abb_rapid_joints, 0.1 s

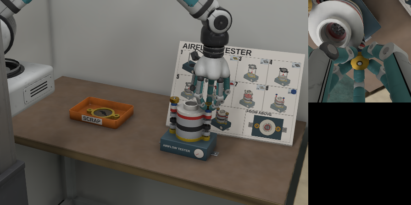R joints 56 39 91 0 50 41, 386 -487 165, 0 1 -100, -12 -99 -1, 22, tips 0 -19 146, 18 -6 146, 11 16 146, -12 15 146, -18 -6 147. Torso joints 736. Camera -783 -767 690, 85 33 -40, 37 -93 2
MoveAbsJ [56.2,39.5,91.1,0.0,49.8,40.6], vmax, fine, tool0;
g_MoveTo 22.1;
Set_thumb [0.0,-18.7,146.3];
Set_index [18.0,-6.1,146.5];
Set_middle [11.0,16.1,146.4];
Set_ring [-11.9,14.9,146.3];
Set_little [-18.1,-5.9,146.5];
Set_torso [735.8];

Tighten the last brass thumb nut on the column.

MoveAbsJ [56.2,39.2,91.5,-0.2,49.4,67.7], vmax, fine, tool0;
g_MoveTo 7.5;
Set_thumb [0.0,-8.4,141.1];
Set_index [3.1,0.3,138.6];
Set_middle [1.8,3.0,138.2];
Set_ring [-2.3,2.2,137.8];
Set_little [-2.8,-0.9,138.3];
